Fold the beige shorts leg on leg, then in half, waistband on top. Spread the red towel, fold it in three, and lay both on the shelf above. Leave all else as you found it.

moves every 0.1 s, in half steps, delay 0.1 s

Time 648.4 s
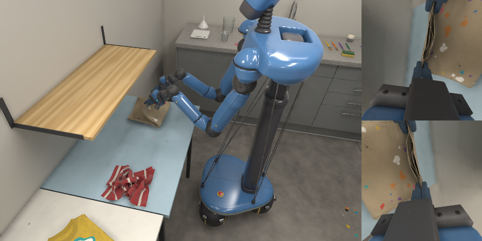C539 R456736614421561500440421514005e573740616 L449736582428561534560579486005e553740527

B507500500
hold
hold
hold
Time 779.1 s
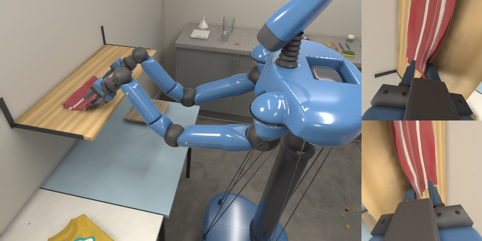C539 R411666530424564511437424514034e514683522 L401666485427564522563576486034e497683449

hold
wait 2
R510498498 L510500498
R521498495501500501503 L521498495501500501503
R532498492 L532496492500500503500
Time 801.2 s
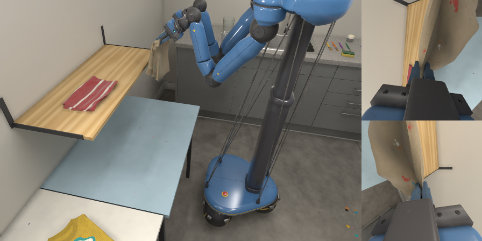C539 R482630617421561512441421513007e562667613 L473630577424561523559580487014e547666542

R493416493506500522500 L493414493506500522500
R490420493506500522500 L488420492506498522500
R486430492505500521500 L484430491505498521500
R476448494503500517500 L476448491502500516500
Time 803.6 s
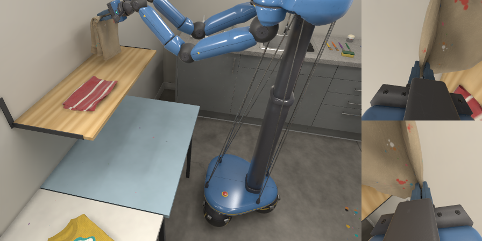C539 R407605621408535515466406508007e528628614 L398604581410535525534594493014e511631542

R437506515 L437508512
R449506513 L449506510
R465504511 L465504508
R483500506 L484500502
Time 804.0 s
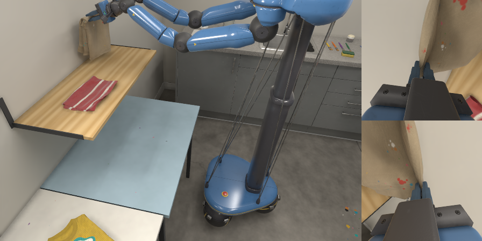C539 R393606624407534515467406508007e523614616 L384606584410534525533594492014e506618543

L499498499
hold
hold
hold
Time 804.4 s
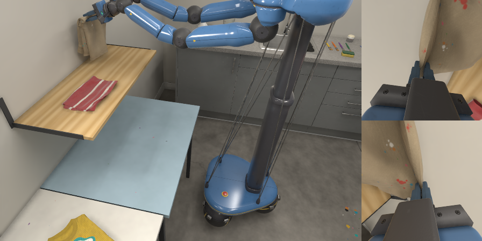C539 R390606624407534515467406508007e522609616 L382606585410534526533594492014e505615543

hold
R501500501
hold
hold
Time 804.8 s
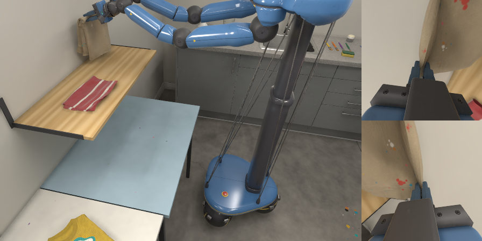C539 R390606625407534515467406508007e522609616 L382606585410534526533594493014e505615543

hold
R504506501 L504508498500500500500
R506518500500500497500 L504518498500500497500
R508526500500500494500 L507526498498500496500
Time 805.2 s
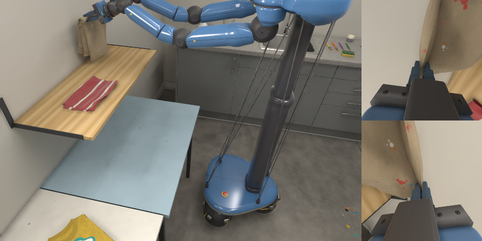C539 R391607624407534515467406508007e522610616 L382607585410534526534594493014e505615543

R513528498500500494500 L513528495498500496500
R523526497498502496500 L522526494498500496500
R531522493498502496500 L531520491500500494500
R538516492498500496500 L539516490500500494500
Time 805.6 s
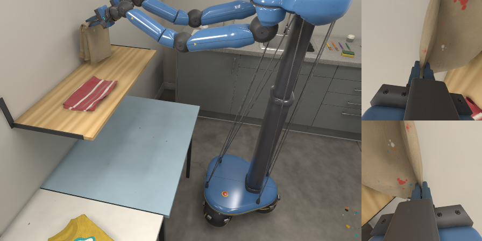C539 R393614624409538515462408509007e523615616 L384614584411538525537592492014e507620543

R544514492500500494500 L542514490498500496500
R542518493500500494500 L541516492498500496500
R538520492498500496500 L537518490497500494500
R534524493498500496500 L532524492497500494500
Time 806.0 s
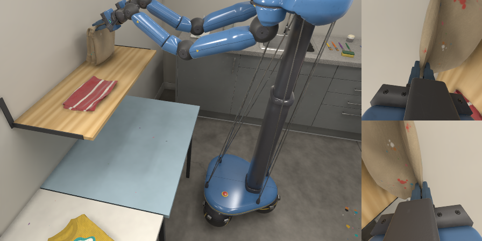C539 R402618622411542514459409509007e527626615 L393618582413542525541591491014e510630542

R530526495500502494500 L529526492498498496500
R527528495500502494500 L528528494498498496500
R527530495498500496500 L527528492498500496500
R527530495498500496500 L527530492500500494500
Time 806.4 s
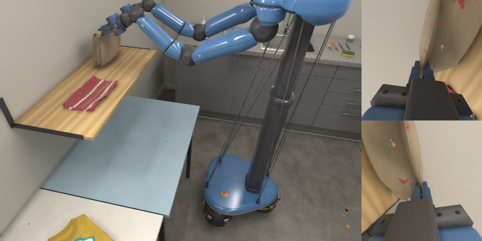C539 R408624621412546514455411510007e531634614 L399624581414546524545589490014e514637541

R524530495500500494500 L525530494500500494500
R520526497 L518526495
R514520497 L513520495499500499500
R507512498 L507510498
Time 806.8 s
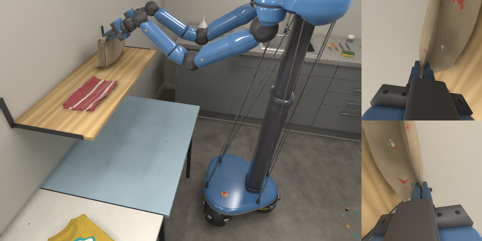C539 R413630620414549514452413511007e534639614 L404630580416549524548587490014e517642540

hold
hold
L501498499
hold
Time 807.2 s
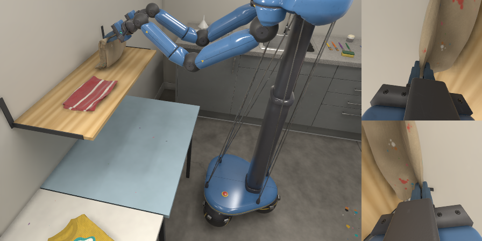C539 R413632619414549514452413511007e535641614 L405632580416549524548587489014e518643540

hold
hold
R504506501500500497500 L504506498499500499500
R506516500 L507516498500500497500
R510526498500502497500 L510526498500500497500
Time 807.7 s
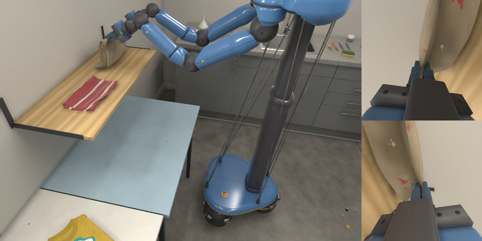C539 R414633619414550513451413511007e535641614 L405633579417550524549587489014e518643539

R514532497500502497500 L513532495500500497500
R517532497498500496500 L515532495500500497500
R517532497 L518532495498500496500
R520532497498500496500 L521530495498500496500
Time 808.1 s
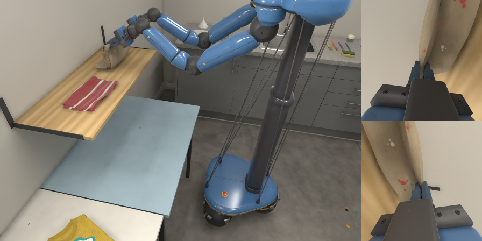C539 R417640619416552513449415512007e537644614 L408640579418552524551585489014e521647538

R523530497500500494500 L521530495498500496500
R524528495500500494500 L524528495498500496500
R527526495 L527526492498500496500
R528526494498500496500 L527526492498500496500
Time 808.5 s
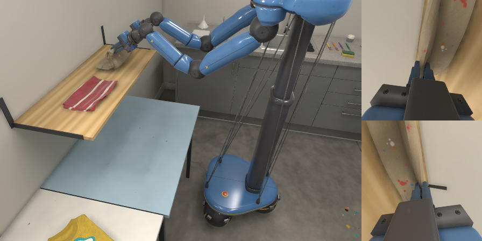C539 R422647618417555513446417512007e541649614 L413647578420555524554584488014e525652537

R528526494500500494500 L528526494498500496500
R528526494500500494500 L528526494498498496500
R528528494500500494500 L528526494500500494500
R527526495498500496500 L528526494498500493500
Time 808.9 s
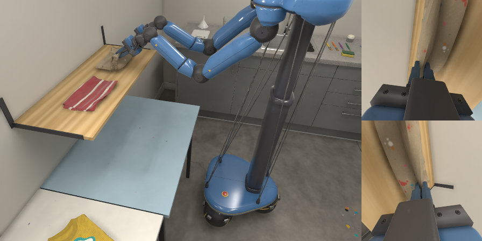C539 R428653616419558512444418513007e546654613 L419653576421558523556582488014e529657536

R527526495498502496500 L527526492
R527526495500502494500 L527526495498500496500
R527526495500500494500 L527526495498500496500
R530526495498500496500 L528526494498500496500
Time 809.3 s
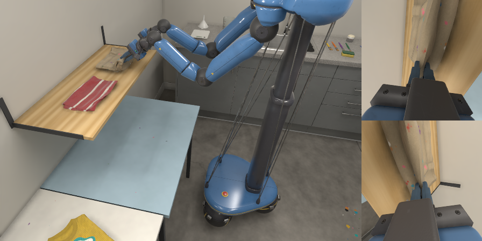C539 R434659615421561512441421513007e550659613 L425659575424561522559579487014e534661534

R530524495498500496500 L528524494498500496500
R530524495 L528522494498500496500
R528520494500500497500 L528522494
R524518495 L524516495500500497500
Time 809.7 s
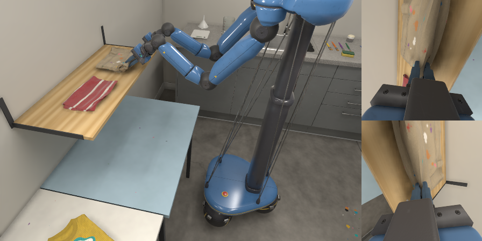C539 R440664613423563512439422514007e556663612 L431664574425563522561578486014e539665533

R517512497500500497500 L518512495
R507506498 L508506497
hold
hold
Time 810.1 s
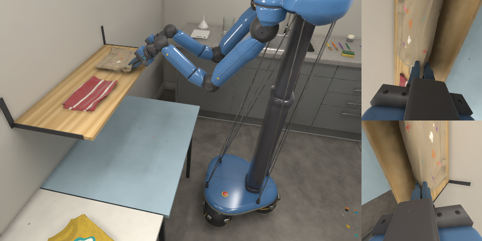C539 R443666613423563512438423514007e559665612 L435666573426563522562577486014e542667532

hold
hold
R504500498 L504500498
R507500498 L507502498
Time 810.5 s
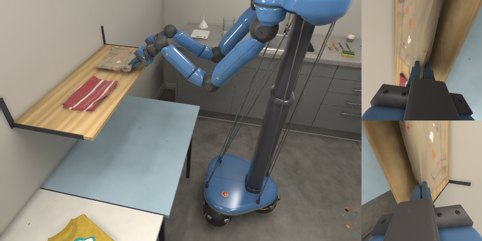C539 R443666613424563511438423514007e559665612 L435666573426564522562577486014e542667532

R508502500 L507502498
R508502500 L507500498
R507502498 L508500497
R507502498 L508500497
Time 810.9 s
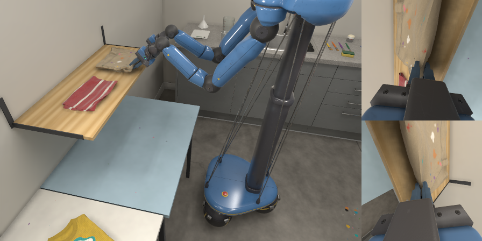C539 R445667612424563511438423514007e560666612 L436667573426564522562577486014e543668531

hold
hold
R501498501
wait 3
R499496501500500500510 L499496499500500500507
R496492502500500500514 L496494499500500500510
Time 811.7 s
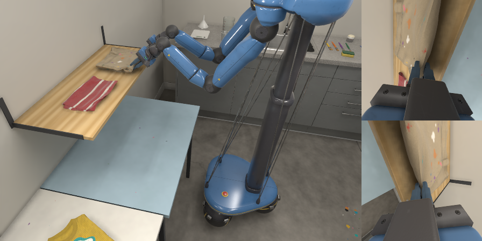C539 R446667612424564511438423514007e561667612 L437667572426564522562577486014e544669531

R496492502 L494492500500500500507
R496492502500502500525 L497492500500500500518
R496492502 L497492500
R497492500500500500519 L496492502500500500518
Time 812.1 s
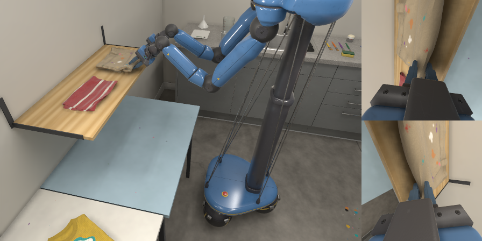C539 R445665613424563512438423514023e560666612 L436665572426564522562577486024e543668531

R497494500 L496492502
R494494500 L496492502
R497496500
hold
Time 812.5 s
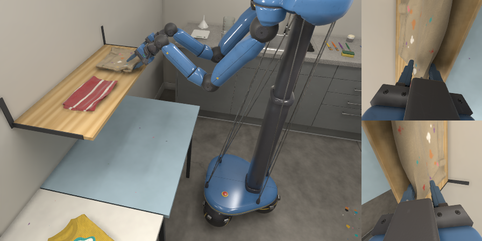C539 R444664613424564512438423514042e559665612 L435664573426564522562577486042e542667532

hold
hold
hold
R510498498 L510500498
R521498495501500501503 L521500495499500501503
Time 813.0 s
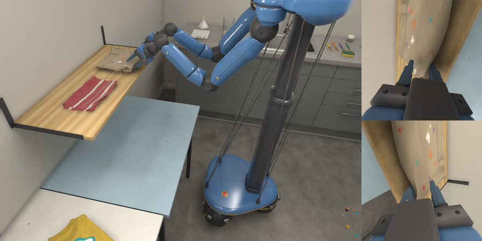C539 R444664613424564512438423514042e558665612 L435664572426564522562577486042e541667532

R534498493 L534498493500500503500
R542496490500500503500 L544494492502500504500
R546494489500500506500 L546494489502500504500
R546494489500500506500 L545494490502500504500
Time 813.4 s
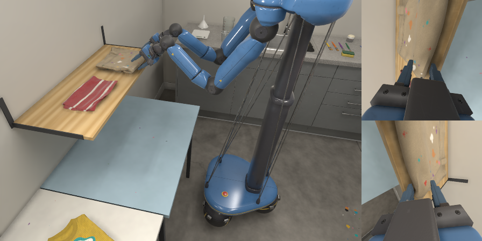C539 R452663611422562512440422514045e564668612 L443663571425562522560579487045e547670530

R545492490502500504500 L544492492500500506500
R542492490502500504500 L544490492500500506500
R541490492502500504503 L542490490502500504503
R542488490502500507500 L541488489502500504500
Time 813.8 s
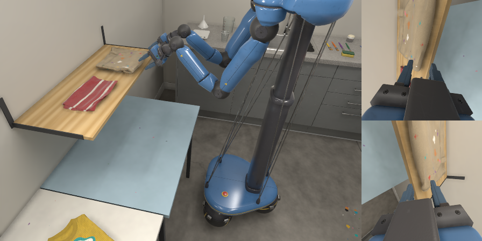C539 R462661609420559513443419513045e572673611 L453661569422559523557581487045e555674527

R542486490502500507500 L542486490500500506500
R542484490502500504500 L544484492500500506505
R542482490502500504500 L541480492502500507500
R538480492500500506500 L538480492
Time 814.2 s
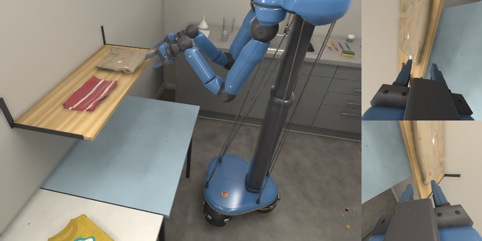C539 R471658606418555513446417512048e580676611 L462658567420555523554583488050e562677525

R531484493502500504500 L531484493502500504500
R522488494500500503503 L521488495
R511494497 L511494497
hold
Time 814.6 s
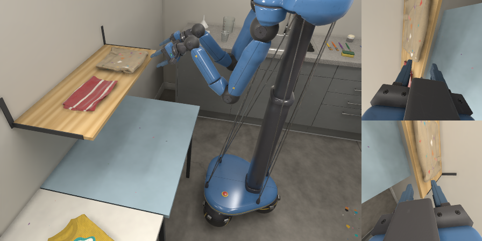C539 R477655605416552513449415512048e585677611 L468655565418552524551585489050e567679523

R499500501
hold
hold
hold
R511504503501500501504 L508504494500500500506
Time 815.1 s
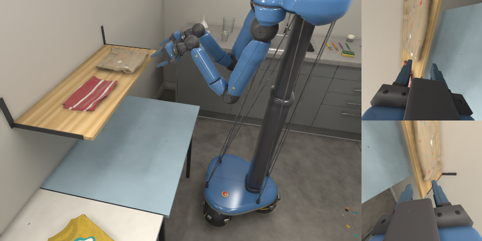C539 R477655605416552513449415512051e585678611 L468655565418553524551585489050e567679523

R521508506501500501515 L518508487500500500517
R533514509 L528514479
R543518513500500500511 L535518475500500500527
R547520514 L537518472
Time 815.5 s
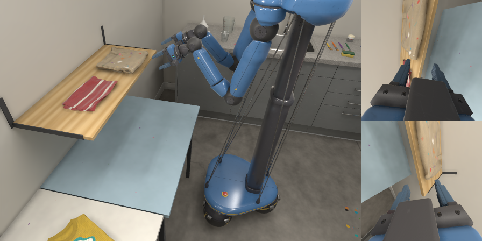C539 R481657606416552514449415511066e590679612 L472657562418553524551585489065e572680520

R547520514500500500511 L537520472500500500511
R544520514 L536522471
R543518513500500500505 L535520472500500500505
R534516510 L526516478
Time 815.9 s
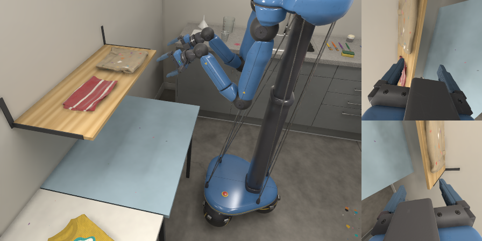C539 R492661610416552513449415511088e602681615 L480661556418553524551585489089e583681514

R524512506 L519510485
R513506504 L510504493
hold
hold
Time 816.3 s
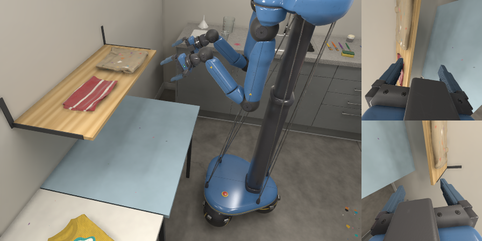C539 R498664611416552513449415511094e610682617 L485664553418552524551585489094e590681511

hold
hold
hold
hold
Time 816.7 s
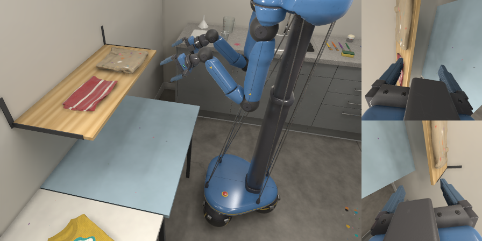C539 R497664611416552513449415511094e610682617 L484664553418553524551585489094e589682511

hold
hold
hold
hold
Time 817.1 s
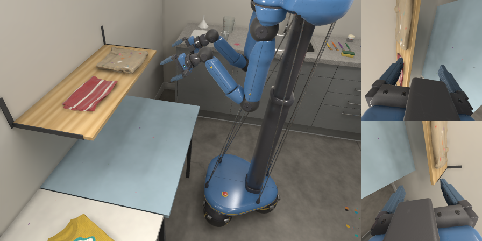C539 R498664611416552513449415511094e610682617 L484664553418553524551585489094e589682511

hold
hold
hold
hold
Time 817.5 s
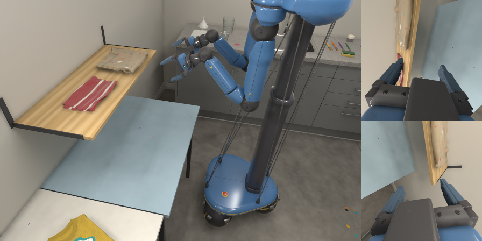C539 R498664611416552513449415511094e610682617 L484664553418553524551585489094e589682511

hold
hold
hold
hold
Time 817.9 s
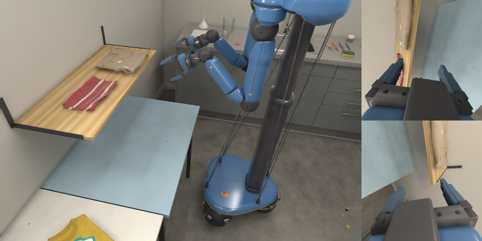C539 R498664611416552513449415511094e610682617 L484664553418553524551585489094e589682511

done
